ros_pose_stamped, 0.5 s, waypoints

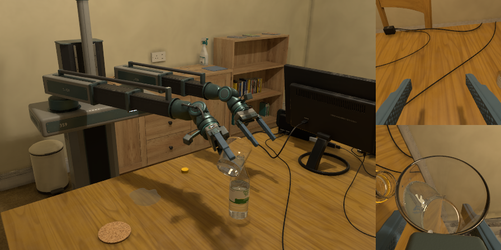R 962 64 225, 92 -17 -36, 25 -44 86, 73. L 828 337 184, 85 1 -53, 1 -100 0, 80. Camera 1592 -515 671, -77 52 -36, 56 83 -1
right_pose: {position: {x: 0.9621, y: 0.0643, z: 0.2252}, orientation: {x: 0.725, y: 0.390, z: 0.441, w: 0.357}}
right_gripper: {position: 0.0731}
left_pose: {position: {x: 0.8278, y: 0.3367, z: 0.1839}, orientation: {x: -0.875, y: -0.005, z: -0.485, w: 0.004}}
left_gripper: {position: 0.0800}

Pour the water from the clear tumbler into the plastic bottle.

right_pose: {position: {x: 0.9605, y: 0.0631, z: 0.2305}, orientation: {x: 0.698, y: 0.426, z: 0.423, w: 0.391}}
right_gripper: {position: 0.0633}
left_pose: {position: {x: 0.8277, y: 0.3360, z: 0.1848}, orientation: {x: -0.875, y: -0.004, z: -0.484, w: 0.006}}
